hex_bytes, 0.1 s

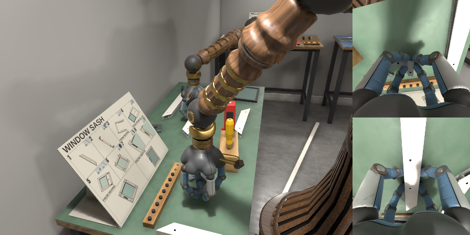R 61 635 1229, 1 100 2, -44 -2 90, 51, tips 0 -35 177, 35 3 177, 3 35 178, -35 -2 177. L 51 603 639, 0 100 0, 27 0 -96, 25, tips 0 19 177, 20 1 177, 0 -26 179, -20 1 177. Base. Camera 653, -3 46 89, 100 6 0

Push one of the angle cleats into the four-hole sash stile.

800800800800800800D0D8008008008008008008008008008008008007F47FD8668008038DEF298008008008008008008008008008017F0801800800800
